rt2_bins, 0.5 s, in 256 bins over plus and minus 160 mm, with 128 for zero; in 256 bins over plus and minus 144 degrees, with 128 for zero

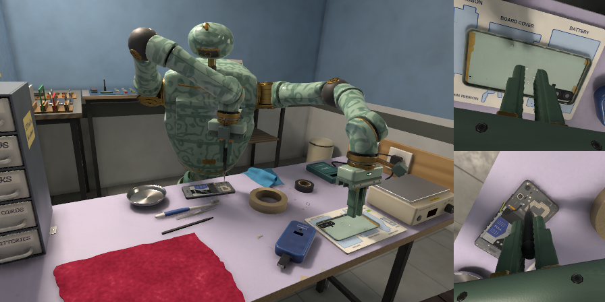R 478 43 101, 1 -1 -100, 35 94 -1, 11. L 707 358 54, 12 2 -99, 40 -92 3, 12. Base. Camera 1282 -34 419, -94 9 -34, 8 100 5

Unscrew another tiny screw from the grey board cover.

0 127 127 128 128 128 73 255 128 128 128 128 128 128 227 128 128 128
